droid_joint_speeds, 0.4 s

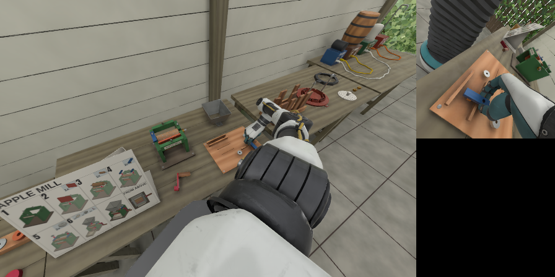R joints -4 65 40 109 -87 -131, 173 -636 797, 6 -2 -100, 28 96 0, 13, tips 15 32 124, 24 60 126, 6 61 125, -10 41 58, -22 41 53. Torso joints 399. Base. Head -50 51. Camera 43 -65 1495, 39 -48 -79, -77 -64 1

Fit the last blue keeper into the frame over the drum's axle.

[-0.43, 0.24, 0.40, 0.44, 0.19, 0.16, 1.00, 0.000, 0.000, 0.000, 0.000, 0.000, 0.000, 0.000, 0.000, 0.000, 0.000, 0.002, -0.003, -0.001, 0.002, -0.004, 0.000, 0.000, 0.000, 0.000, 0.00, 0.00]
